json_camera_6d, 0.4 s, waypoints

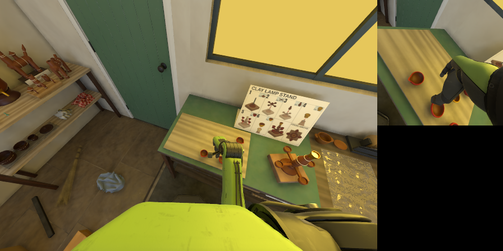R 153 139 714, 2 62 78, -5 -78 62, 40, tips 15 9 124, 15 84 126, 6 44 74, -10 41 66. Base. Camera 1585, 0 -56 -83
{"arm": {"position": [0.153, 0.139, 0.714], "rotation": [-0.998, 0.055, -0.015, -0.052, -0.782, 0.621], "gripper": 0.040, "thumb": [0.015, 0.009, 0.124], "index": [0.015, 0.084, 0.126], "middle": [0.006, 0.044, 0.074], "ring": [-0.010, 0.041, 0.066]}, "base": [0.000, 0.000, 0.000]}

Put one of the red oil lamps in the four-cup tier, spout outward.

{"arm": {"position": [0.153, 0.140, 0.714], "rotation": [-0.998, 0.054, -0.017, -0.053, -0.783, 0.620], "gripper": 0.040, "thumb": [0.015, 0.009, 0.124], "index": [0.015, 0.084, 0.126], "middle": [0.006, 0.044, 0.073], "ring": [-0.010, 0.041, 0.066]}, "base": [0.000, 0.000, 0.090]}
